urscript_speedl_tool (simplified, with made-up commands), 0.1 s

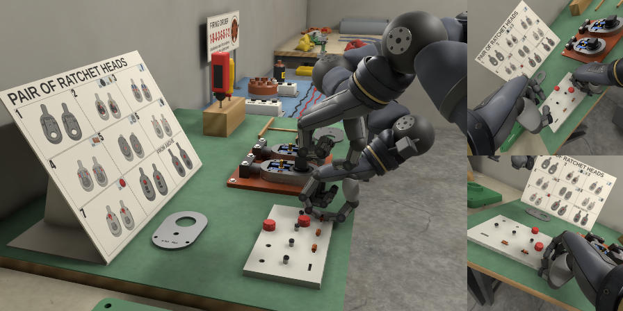R 154 411 724, -30 92 -25, -93 -22 28, 0, tips 18 36 105, 19 55 108, 6 44 71, -10 40 63, -21 39 57. L 139 270 628, 1 100 0, 80 0 -60, 5, tips 17 -33 107, 18 -61 108, 6 -44 74, -10 -41 66, -22 -39 59. Base. Camera 422, 0 37 93, 100 0 0

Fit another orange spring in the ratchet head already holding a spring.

right: speedl(in_tool([0.000, 0.000, 0.000, 0.00, 0.00, 0.00]), a=5)
right: rq_move(255)
right: set_thumb([0.000, 0.000, 0.000])
right: set_index([0.000, 0.000, 0.000])
right: set_middle([0.000, 0.000, 0.000])
right: set_ring([0.000, 0.000, 0.000])
right: set_little([0.001, 0.010, 0.004])
left: speedl(in_tool([0.000, 0.000, 0.000, 0.00, 0.00, 0.00]), a=5)
left: rq_move(242)
left: set_thumb([0.000, 0.000, 0.000])
left: set_index([0.000, 0.000, 0.000])
left: set_middle([0.000, 0.000, 0.000])
left: set_ring([0.000, 0.000, 0.000])
left: set_little([0.000, 0.000, 0.000])
set_base([0.000, 0.000, 0.00])
